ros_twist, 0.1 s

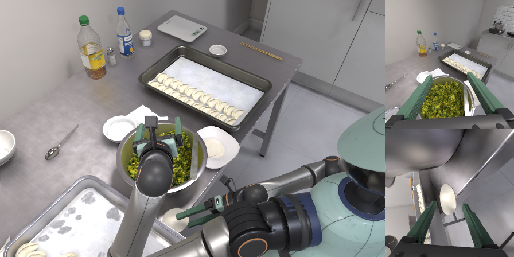R 226 323 759, 7 86 -51, -4 -51 -86, 59. L 330 376 1088, 92 -14 -37, -8 -98 17, 80. Camera -215 414 1687, 65 -15 -75, -19 -98 3

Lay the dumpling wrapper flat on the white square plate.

right_twist: {linear: {x: 0.000, y: 0.000, z: 0.000}, angular: {x: 0.00, y: 0.00, z: 0.00}}
right_gripper: {position: 0.056}
left_twist: {linear: {x: 0.000, y: 0.000, z: 0.000}, angular: {x: 0.00, y: 0.00, z: 0.00}}
left_gripper: {position: 0.080}
